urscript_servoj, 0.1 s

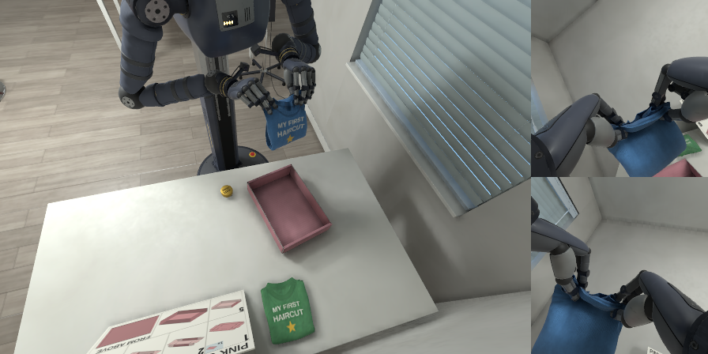R joints -15 26 -43 139 99 39 -94, 404 -65 1201, 89 28 -37, 40 -5 91, 2, tips 14 32 126, 26 49 125, 2 50 126, -10 43 56, -22 42 51. L joints 6 27 -53 144 142 58 -121, 416 19 1197, 69 -36 -63, -65 8 -76, 1, tips 13 -37 125, 18 -53 126, 4 -53 127, -13 -47 121, -28 -49 109. Torso joints 886. Base. Camera 817 -400 1677, -41 34 -85, 57 82 5
servoj([-0.2669, 0.4594, -0.7518, 2.4240, 1.7254, 0.6724, -1.6323]) # right
rq_move(249) # right
set_thumb([0.014, 0.032, 0.126]) # right
set_index([0.026, 0.049, 0.125]) # right
set_middle([0.002, 0.050, 0.126]) # right
set_ring([-0.010, 0.043, 0.056]) # right
set_little([-0.022, 0.042, 0.051]) # right
servoj([0.0980, 0.4773, -0.9188, 2.5074, 2.4789, 1.0111, -2.1094]) # left
rq_move(251) # left
set_thumb([0.013, -0.037, 0.125]) # left
set_index([0.018, -0.053, 0.126]) # left
set_middle([0.004, -0.053, 0.127]) # left
set_ring([-0.013, -0.047, 0.121]) # left
set_little([-0.028, -0.049, 0.109]) # left
set_torso([0.886])
set_base([0.000, 0.000, 0.0000])

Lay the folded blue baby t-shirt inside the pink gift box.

servoj([-0.2670, 0.4572, -0.7537, 2.4236, 1.7242, 0.6731, -1.6344]) # right
rq_move(255) # right
set_thumb([0.017, 0.060, 0.116]) # right
set_index([0.021, 0.038, 0.121]) # right
set_middle([0.005, 0.039, 0.120]) # right
set_ring([-0.011, 0.044, 0.055]) # right
set_little([-0.021, 0.041, 0.051]) # right
servoj([0.0972, 0.4798, -0.9174, 2.5087, 2.4797, 1.0097, -2.1082]) # left
rq_move(255) # left
set_thumb([0.017, -0.062, 0.116]) # left
set_index([0.019, -0.038, 0.120]) # left
set_middle([0.004, -0.046, 0.123]) # left
set_base([0.000, 0.000, -0.0457])
